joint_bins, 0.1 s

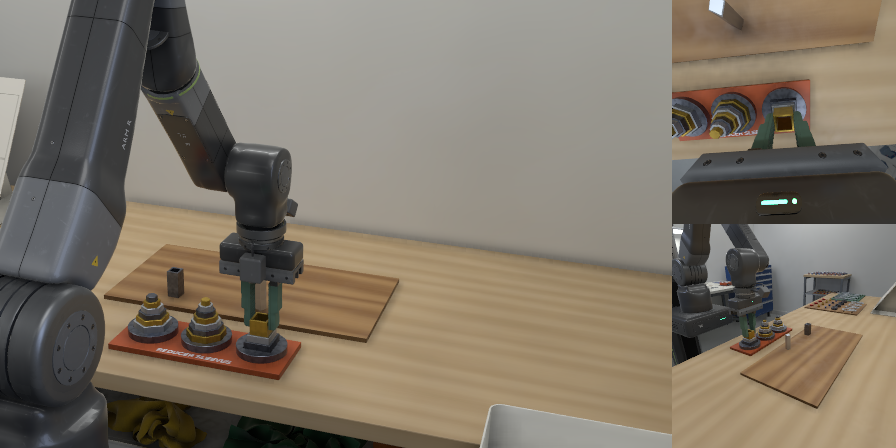R joints 3 41 100 0 39 -2, 490 -85 863, 0 0 -100, -1 -100 0, 26. Torso joints 461. Base. Camera -599 -496 1476, 90 25 -37, 28 -96 3

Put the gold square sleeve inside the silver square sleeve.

128 130 128 128 126 128 38 128 128 128 128
